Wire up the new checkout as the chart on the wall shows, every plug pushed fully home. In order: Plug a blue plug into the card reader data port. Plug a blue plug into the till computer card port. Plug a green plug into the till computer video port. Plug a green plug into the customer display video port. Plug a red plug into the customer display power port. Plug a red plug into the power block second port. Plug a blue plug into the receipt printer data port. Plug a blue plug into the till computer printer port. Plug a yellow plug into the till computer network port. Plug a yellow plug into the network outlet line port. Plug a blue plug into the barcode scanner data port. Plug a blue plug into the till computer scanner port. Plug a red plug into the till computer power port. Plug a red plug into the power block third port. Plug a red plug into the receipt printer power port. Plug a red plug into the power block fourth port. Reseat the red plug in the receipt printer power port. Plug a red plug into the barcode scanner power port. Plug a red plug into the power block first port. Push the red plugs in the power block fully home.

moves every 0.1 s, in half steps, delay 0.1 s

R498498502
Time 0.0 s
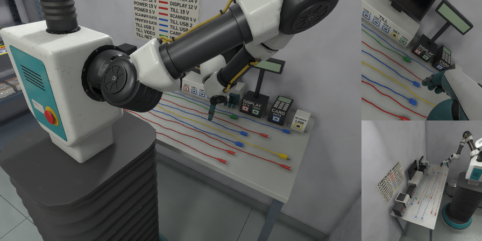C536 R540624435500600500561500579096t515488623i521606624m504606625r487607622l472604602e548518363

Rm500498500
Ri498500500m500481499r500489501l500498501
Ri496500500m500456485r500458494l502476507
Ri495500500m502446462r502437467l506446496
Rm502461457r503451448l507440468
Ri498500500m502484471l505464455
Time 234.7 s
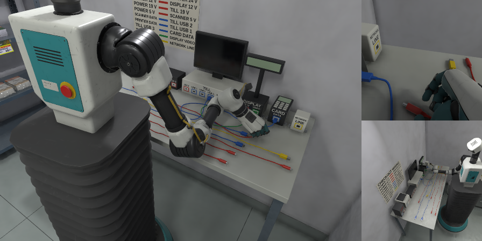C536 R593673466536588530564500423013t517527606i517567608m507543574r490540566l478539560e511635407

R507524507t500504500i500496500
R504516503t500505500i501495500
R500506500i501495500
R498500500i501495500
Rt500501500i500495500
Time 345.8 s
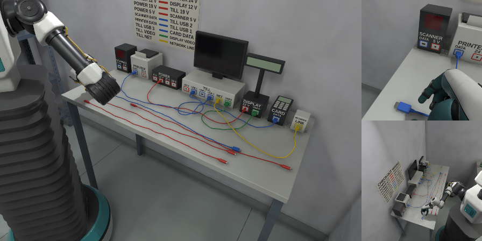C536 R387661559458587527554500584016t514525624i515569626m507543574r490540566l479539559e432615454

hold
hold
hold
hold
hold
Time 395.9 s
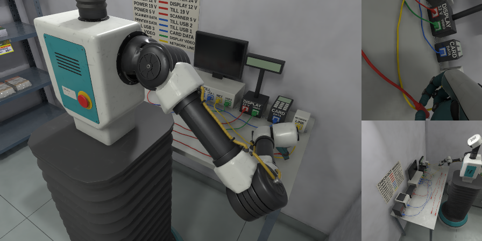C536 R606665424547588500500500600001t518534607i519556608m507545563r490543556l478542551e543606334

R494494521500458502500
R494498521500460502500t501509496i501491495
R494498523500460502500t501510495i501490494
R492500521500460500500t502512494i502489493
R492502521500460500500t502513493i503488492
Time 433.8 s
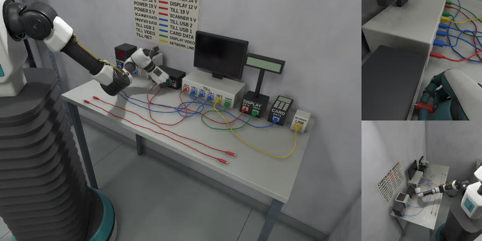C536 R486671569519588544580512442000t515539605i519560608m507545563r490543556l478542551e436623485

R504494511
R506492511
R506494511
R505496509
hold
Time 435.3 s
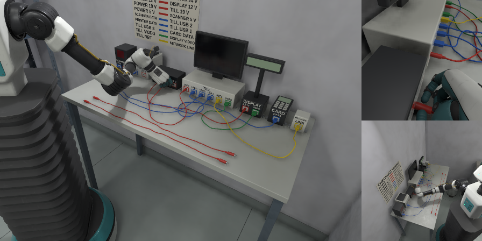C536 R487671569518588544580513442004t517535605i518564608m507545563r490543556l478542551e437623484

Rt499497501
Rt499497501
R496494499t499497501
R492478497t499496501
R487460492500498498500t500493501i500502500m500499502r500499502l500499501
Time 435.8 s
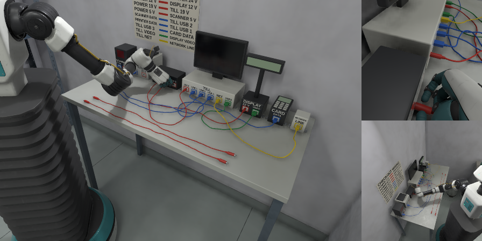C536 R486670569518588544580513442007t516533606i518564608m507545563r490543556l478542551e438623484

R470448485500490498500t501495500i499502500m500499506r500497503l501498503
R453446481500480498500t501498500i499502500m500498507r500497504l501498506
R436454485500470498500t501500500m500499507r500499506l500500504
R429464489500464498500m500500505l500500502
R425474489500460498500m500501504r500499503l500500502
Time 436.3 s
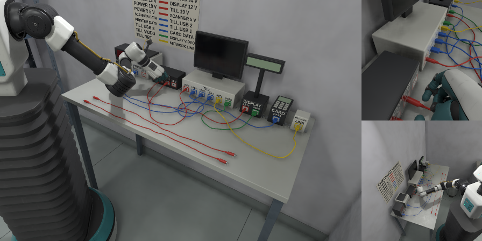C536 R476659566513587547589511455012t517528606i517567608m507543571r490540562l478540556e445618473

R426482483501460496500r500500502
R428490473501460496500r500500502
R427496467500460498500l501500501
R427498465500458498500r500500501
R427498467500460498500r500500501
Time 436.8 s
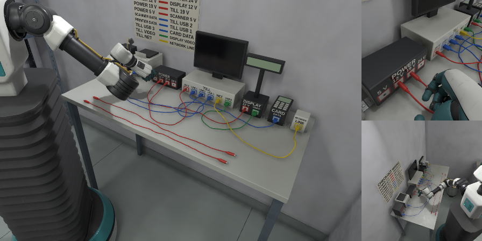C536 R459656560500587549599509485013t517528606i517567608m507544574r490540565l478540558e449614461

R427500467500460498500l500499501
R427500467500460498500
R427500467501458496500
R427500467501460496500
R427502463500460498500
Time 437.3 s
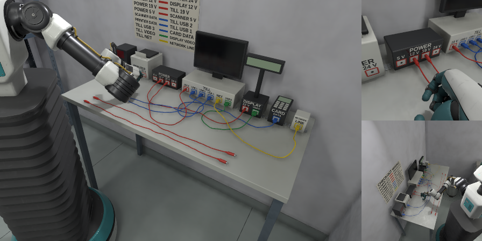C536 R438656550483587547597505525013t517528606i517567608m507544574r490540566l479539559e450610446

R427504463500460498500
R428508461500460498500
R430510461501460496500
R432510460501460496500
R432510458500460498500
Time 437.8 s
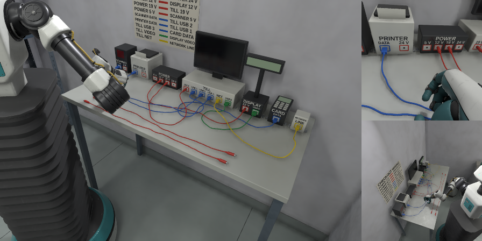C536 R422658541472587540585503553013t517528606i517567608m507544574r490540566l479539559e443612434

R433512456500460498500
R433514456500460498500
R433514456500460498500
R438512461500462498500
R457506476500476498500
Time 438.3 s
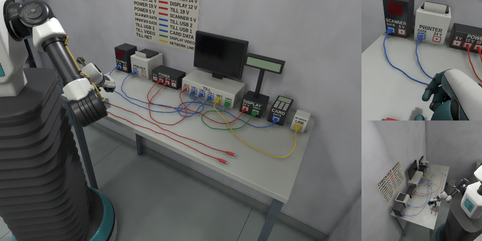C536 R404662528462588527558500581013t517528606i517567608m507544574r490540566l479539559e425614415

R481504491
hold
hold
hold
hold
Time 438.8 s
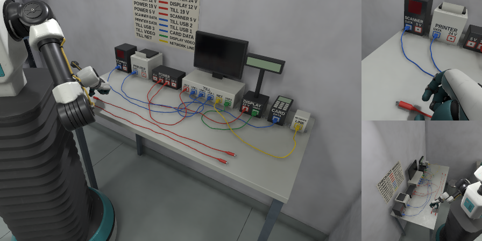C536 R400663525460588525552500585013t517528606i517567608m507544574r490540566l479539559e422614414

hold
R495498503
hold
R495498503
hold
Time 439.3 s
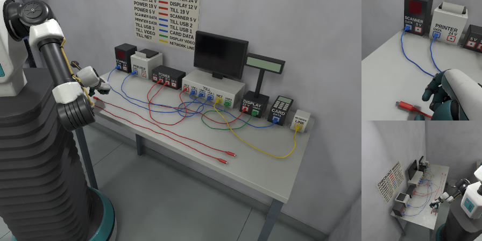C536 R400663525460588525552500585013t517528606i517567608m507544574r490540566l479539559e422615414

hold
hold
R488526522
R481552541
R476556544
R480542533
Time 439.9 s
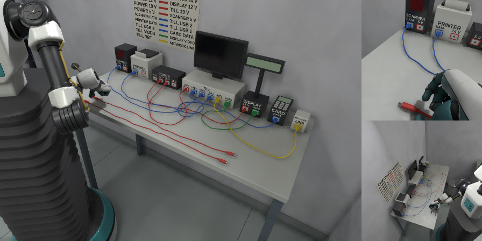C536 R398669530460588525552500585013t517528606i517567608m507544574r490540566l479539559e410624418

R487532518
R492526509t500505500i500495500
R495516503
R498508502i501495500
R498502502i501495500
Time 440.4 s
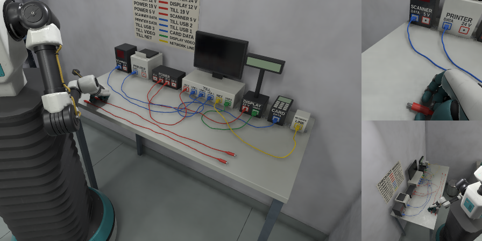C536 R396677534460588525552500585006t517532606i518563608m507544574r490540566l479539559e404628421

Rt500501500i500495500
Rt500502500i500495500
R498500502t500503500i500495500
Rt500499500i500499500
Rt500504498i501495497m500500499r500500498l500500499
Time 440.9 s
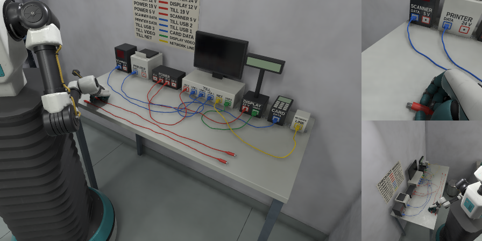C536 R396677534460588525552500585002t518534606i518557608m507544574r490540566l479539559e404628421

Rt501510495i502491494m500500497r500500497l501500497
Rt502513493i503488492r500500497
Rt501508496i502492496m500500497r500500497l501501497
Rt500504498i501496498m500500497r500500497
Rm500500497r500500497l500500498
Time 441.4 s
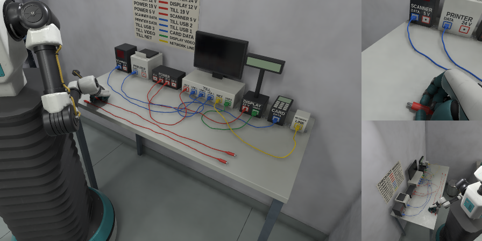C536 R396677534460588525552500585000t518535605i519556607m507544570r490540562l479540556e404628421

Rm500500497r500500497l500500498
Rm500500497l500501498
Rm500500497r500501497l500501498
hold
R500500502m500500497l500501498
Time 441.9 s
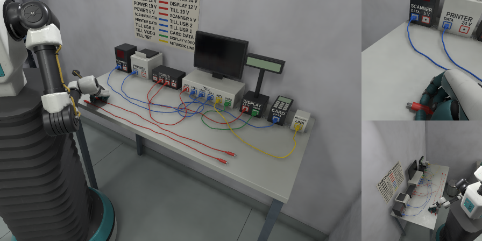C536 R396677534460588525552500585000t518535606i519556607m507544565r490540558l479540553e404628421

Rm500501498r499501499
hold
Rt501505498i501494497r500502499
Rt501507497i501493496
Rt501508496i502491495
R498488502t501510495i502490494
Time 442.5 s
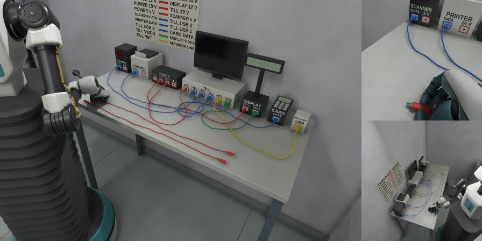C536 R396677534460588525552500585001t518535606i519556607m507545563r490543556l478541551e405628421

R498466502t501511494i502489493
R505448509500508500500t501508496i500492495m500500499
R513446519500520500500t500503498i500496498
R522452526500530500500
R525458529500536500500
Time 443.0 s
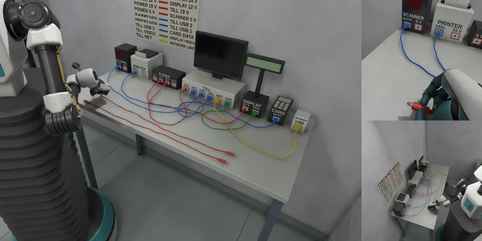C536 R398668536462588528560500580001t518535605i519556607m507545562r490543556l478541551e406628422

R527464531500538500500
R527468531500540500500t500505498i501494497
R529472532500540498500t500504498i501495497
R529476533500540498500t501505498i501494497
R530482536500538498500t501506497i501493496
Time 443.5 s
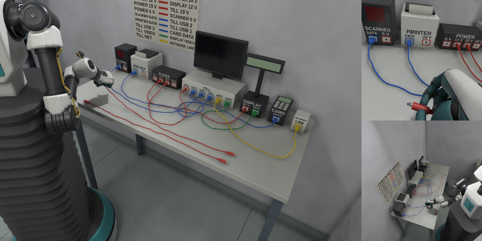C536 R407660544474588539583500555001t518535606i519556607m507545562r490543556l478541551e400634431

R532488536500538500500t501505497
R534492538498538500500t501506497
R534496538498538500500t501503498i501495497
R534498538500538498500t500505498i501494497
R536498539500540498500t500504498i501495497
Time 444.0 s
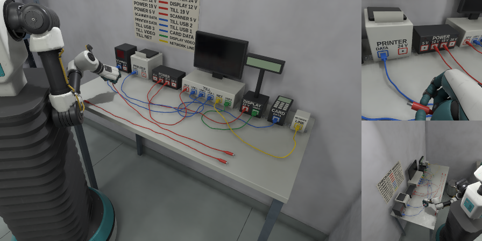C536 R417658554490588546598500522001t518535606i519556607m507545562r490543556l478541551e398640450

R535498541500540500500
R533498540500538500500
R534498538500538498500
R534500538498538498500
R534504538498540500500
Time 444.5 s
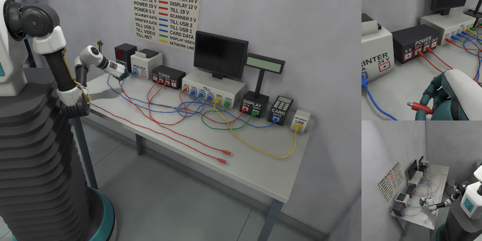C536 R426658563505588547600500490001t518535606i519556607m507545562r490543556l478541551e398642465

R534508537500540500500
R534512537500538500500
R532514536500538500500
R532516536500538500500
R532516536500538498500
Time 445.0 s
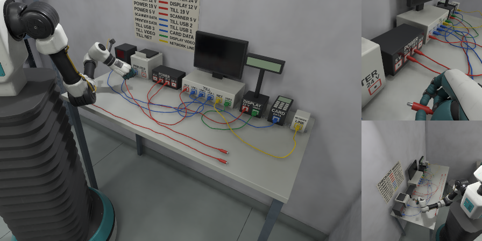C536 R436662573520588542590500457001t518535606i519556607m507545562r490543556l478541551e400640484

R525512529500530498500
R512504514500516500500t501505498i501494497
Rt501503498i501495497
hold
hold
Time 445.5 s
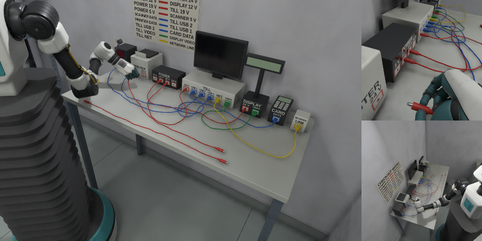C536 R441664577527588538582500442001t518535606i519556607m507545562r490543556l478541551e400636495

hold
hold
R498496498
R499494496
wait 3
R513512521498500502500
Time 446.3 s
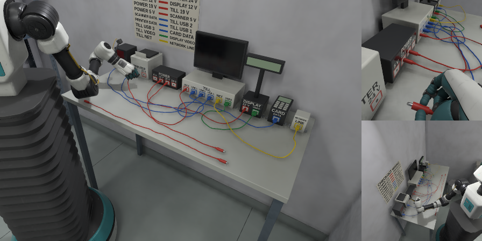C536 R441664577527588538582500443001t518535605i519556607m507545562r490543556l478541551e400636495

R527524541496498501500
R530528548495498503500
R525522541t500505498i501494497
R519514530t500506497i501493496
R513506521t501508496i502492495
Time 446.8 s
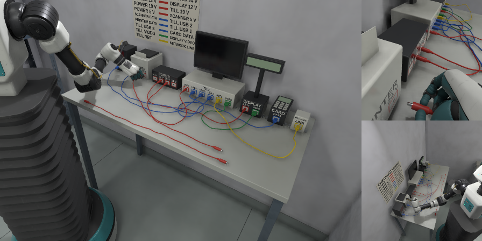C536 R447670585525590536582500443001t518535606i519556607m507545562r490543556l478541551e402632503

R505500509500500500500t501509495i502490494
Rt500505498i501494497
Rt500503498i500496498
hold
hold
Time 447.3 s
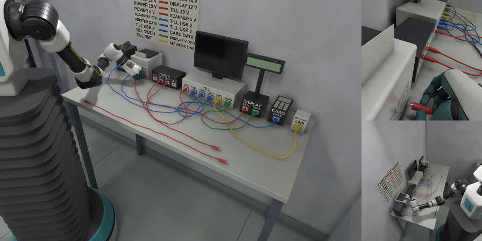C536 R449671588525590536582500443001t518535606i519556607m507545562r490543556l478541551e402630506

R500498500498502500500i501495497
R502498502498504502500
R501496504498504502500
R503494505
R503496505
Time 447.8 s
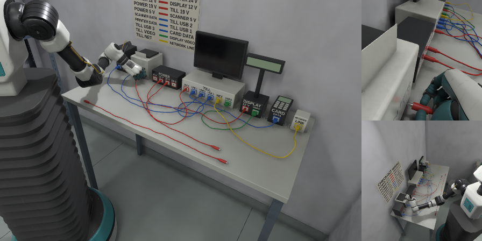C536 R449671589525591534581499442001t518535605i519556607m507545562r490543556l478541551e402629508

R503496505
hold
Rt501505498i501494497
Rt501506497i501492496
Rt502508496i502491495
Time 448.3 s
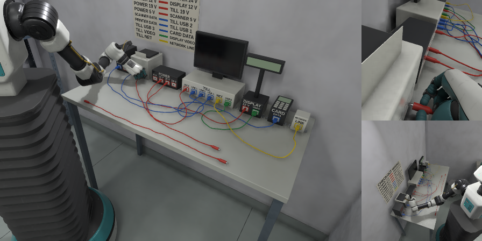C536 R450671590525591534581499442001t517535605i519556607m507545562r490543556l478541551e402628509

Rt502509495i502490494
R500496502500502500500t502514492i503485491m500500501
R500496502500504500500t503515491i504485490
R501496504500506500500t503517491i504483490
R503496505500506500500i504483489
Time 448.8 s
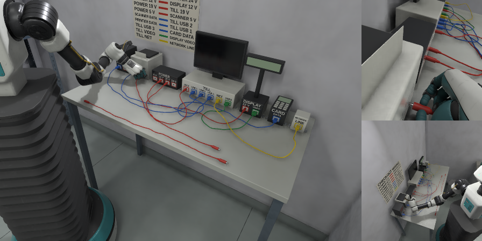C536 R450671590525591534580499441000t517535605i519556607m507545563r490543556l478541551e402628510

R505494507
R506492509
R506490509502502498500
R506490509
R506496511
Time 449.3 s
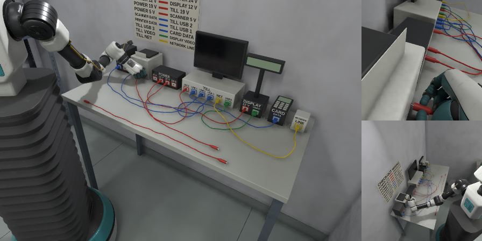C536 R450671591527591533579499438000t516535606i519556608m507545563r490543556l478541551e401627512

R506502511500500500500
R505504509
hold
R505498509
R505492509
R504490511
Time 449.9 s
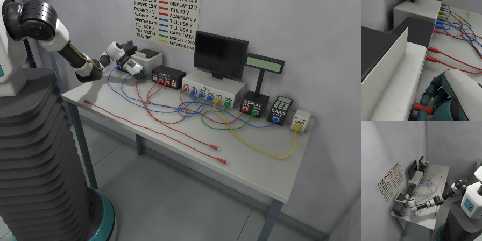C536 R450671591527590533578499438000t516535605i519556608m507545563r490543556l478541551e401626513

R504488511
R504492511
R505500509
R503502507
R503502507
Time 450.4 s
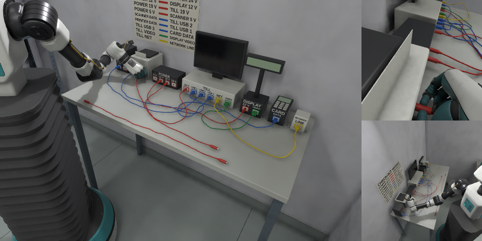C536 R451671592527591533578499438000t516535605i519556608m507545563r490543556l478541551e401625514

R503500509
R505494509
hold
hold
R505496509t506517491
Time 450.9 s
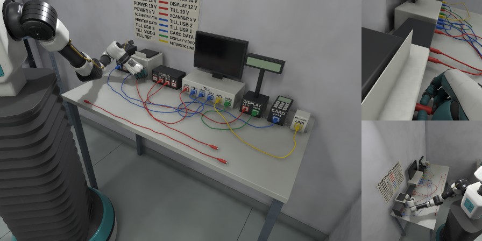C536 R451671592527591533578499438000t516535605i519556608m507545563r490543556l478541551e401625514

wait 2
R502496502
R499496496t505513493i503487492
R497498495t502505498i501495498
Rt499499500i500501500
Rt499497500i500503500
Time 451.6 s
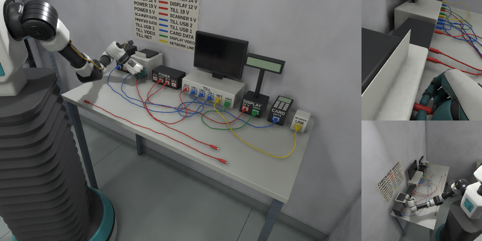C536 R451671592527590533579499438000t516535606i519556608m507545563r490543556l478541551e401626513

Rt499495500i499505500
Rt501493501i499508500m500499505r500500503l500500503
Rt501496501m500498507r500499504l500499503
Rt502500500m500499507r500498507l501498506
Rm499500506l500499503
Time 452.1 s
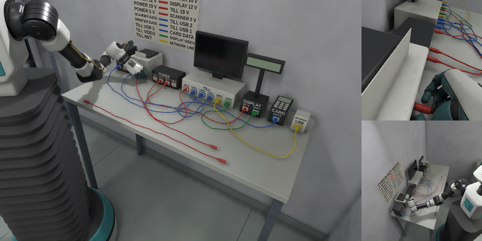C536 R451671592527591533578499438011t516528606i518565608m507543569r490542559l478541554e401626513

Rt501501500i500499500r499501503l500500503
R497492495i500499500r500500502l500500502
R495474493m500500501r500500502
R492458486500498500500t500498500i500502500
R490452476494490497500r500499501l500500501
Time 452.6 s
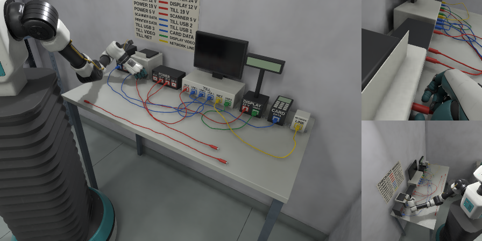C536 R450668591527591533579499438010t518529606i518565608m506543573r490541565l478540558e402627511

R491460470489480494500
R495472471485472493500
R501482474483468493500l501499501
R504488478483466493500
R504488478481464491500
